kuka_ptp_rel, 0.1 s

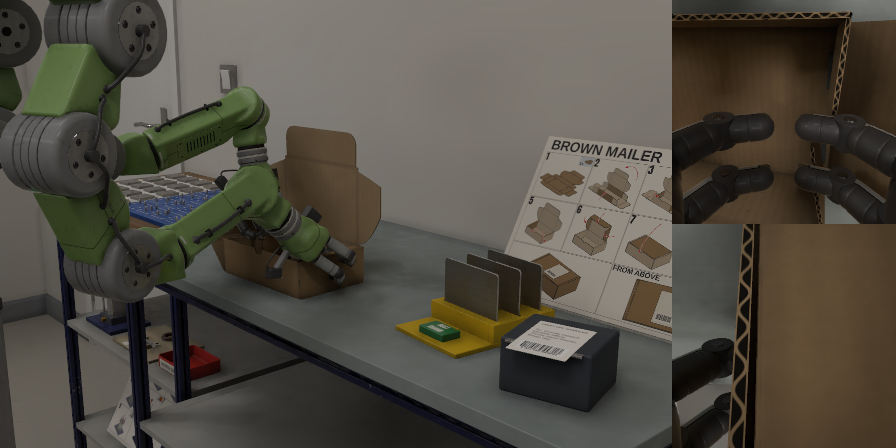R joints -19 -33 46 91 145 68 93, 537 -100 35, 75 1 -67, -1 100 1, 13, tips 19 -12 126, 18 17 127, -18 13 126, -18 -12 126. L joints -7 -11 73 46 60 -133 -30, 513 92 59, 2 -20 -98, 0 98 -20, 11, tips 19 14 131, 18 -14 130, -18 -14 130, -18 15 132. Torso joints 754. Base. Camera -386 -1193 462, 63 74 -23, 76 -64 -1

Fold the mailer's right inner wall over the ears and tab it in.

R: GRIP(0.5)
L: GRIP(14.9)
